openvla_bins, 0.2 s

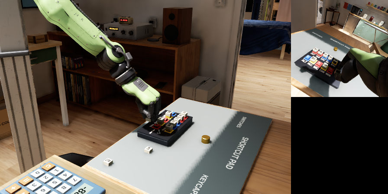R 13 61 822, 7 83 55, 87 22 -45, 6, tips 15 31 124, 16 60 126, 7 44 68, -10 42 60. Base. Camera 445, 0 -93 -37

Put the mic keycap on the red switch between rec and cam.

148 118 150 126 134 130 0 128 128 128 128 128 128 128 128 128 128 128 128 128 128 128
